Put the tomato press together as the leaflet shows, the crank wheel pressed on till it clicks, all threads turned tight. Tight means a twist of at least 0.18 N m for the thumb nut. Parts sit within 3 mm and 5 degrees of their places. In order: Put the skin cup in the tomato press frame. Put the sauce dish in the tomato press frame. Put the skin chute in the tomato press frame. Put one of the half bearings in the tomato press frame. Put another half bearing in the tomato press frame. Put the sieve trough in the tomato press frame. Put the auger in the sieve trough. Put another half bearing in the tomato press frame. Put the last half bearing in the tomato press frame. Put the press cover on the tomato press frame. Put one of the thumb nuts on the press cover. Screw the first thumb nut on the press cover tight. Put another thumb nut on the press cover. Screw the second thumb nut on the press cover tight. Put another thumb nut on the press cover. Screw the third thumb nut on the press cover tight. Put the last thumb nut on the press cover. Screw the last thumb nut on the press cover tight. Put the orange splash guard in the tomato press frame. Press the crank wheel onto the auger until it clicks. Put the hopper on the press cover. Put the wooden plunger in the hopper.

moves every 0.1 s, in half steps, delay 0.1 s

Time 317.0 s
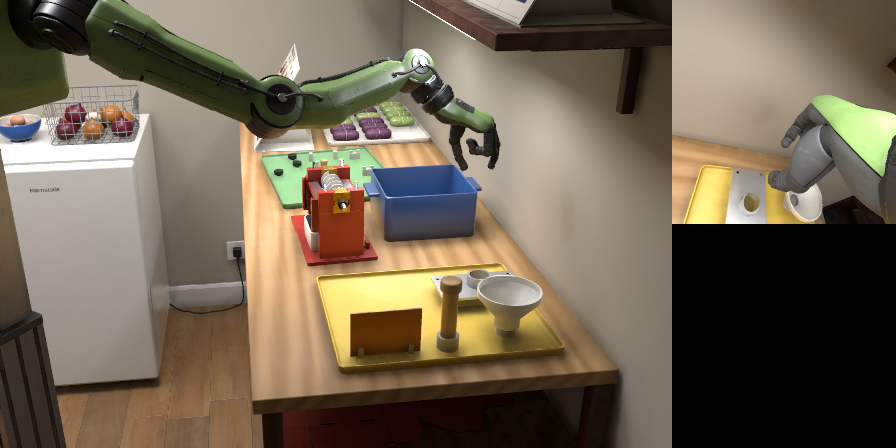C525 R567627590514599504594488470022t515521624i515573626m506543574r490540566e472589559

R512484466515532506500
R512484466515532506500
R510484467518532504500
R507486471516532504500
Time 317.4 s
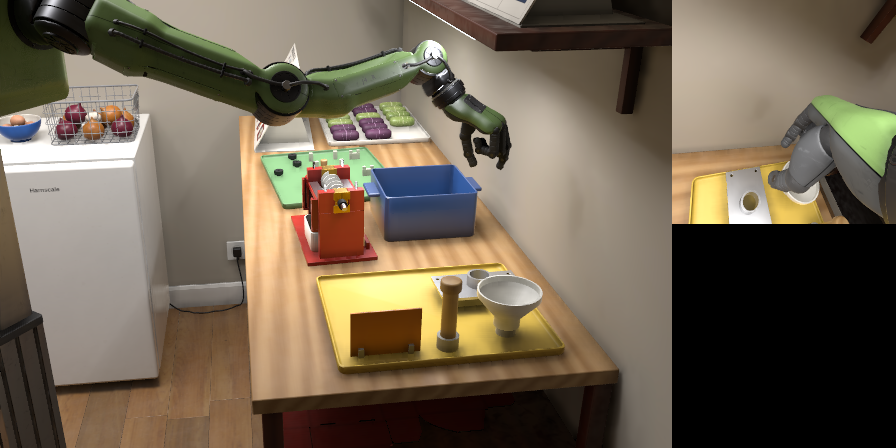C525 R570624583513598513585496447022t515521624i515573626m506543574r490540566e475584560

R503492480510520502500
hold
hold
hold
R500502502
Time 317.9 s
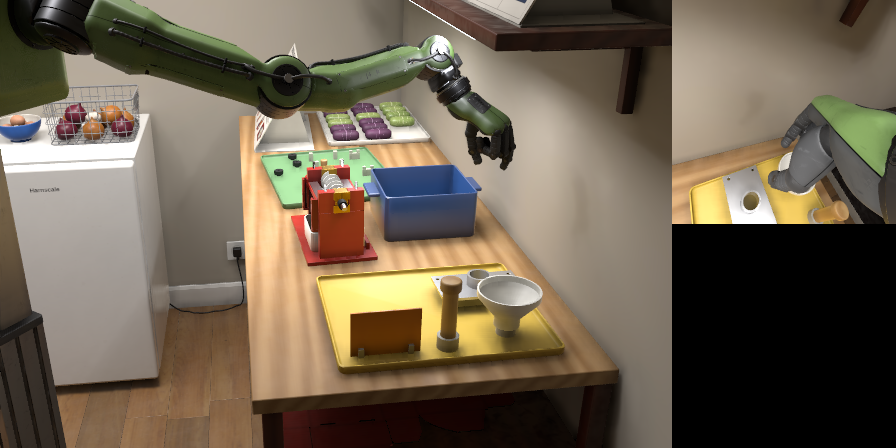C525 R570623581513598516580499440022t515521624i515573626m506543574r490540566e475582559

R500510500e500508502
R500520500e500520502
R500532500e500534500
R500540502e500540500
